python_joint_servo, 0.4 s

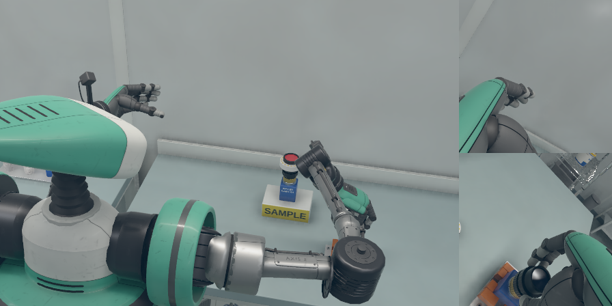R joints 51 79 -46 107 46 -100 99, 453 -495 113, 0 -1 -100, 19 -98 1, 38, tips 14 20 124, 24 73 126, 6 74 125, -10 43 56, -22 42 51. L joints 35 -1 -19 135 14 -81 87, 483 -13 374, 37 -90 -20, -92 -38 -1, 96, tips 15 12 123, 21 -106 124, 4 -106 125, -13 -107 122, -28 -104 102. Torso joints 267. Base. Camera -754 -450 1126, 81 17 -57, 21 -98 1
right.servo_j([0.893, 1.382, -0.800, 1.868, 0.800, -1.746, 1.734])
right.gripper.move(0.038)
right.move_thumb(0.014, 0.020, 0.124)
right.move_index(0.024, 0.073, 0.126)
right.move_middle(0.006, 0.074, 0.125)
right.move_ring(-0.010, 0.043, 0.056)
right.move_little(-0.022, 0.042, 0.051)
left.servo_j([0.614, -0.025, -0.334, 2.349, 0.239, -1.409, 1.512])
left.gripper.move(0.096)
left.move_thumb(0.015, 0.012, 0.123)
left.move_index(0.021, -0.106, 0.124)
left.move_middle(0.004, -0.106, 0.125)
left.move_ring(-0.013, -0.107, 0.122)
left.move_little(-0.028, -0.104, 0.102)
torso.move(0.267)
base.move(0.000, 0.000, 0.000)

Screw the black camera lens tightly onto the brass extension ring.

right.servo_j([0.797, 1.741, -0.859, 1.968, 1.073, -0.977, 1.024])
right.gripper.move(0.051)
right.move_thumb(0.014, 0.014, 0.124)
right.move_index(0.024, 0.079, 0.126)
right.move_middle(0.006, 0.081, 0.125)
right.move_ring(-0.010, 0.041, 0.059)
right.move_little(-0.022, 0.040, 0.055)
left.servo_j([0.613, -0.025, -0.335, 2.348, 0.238, -1.407, 1.512])
base.move(0.000, 0.000, -0.001)
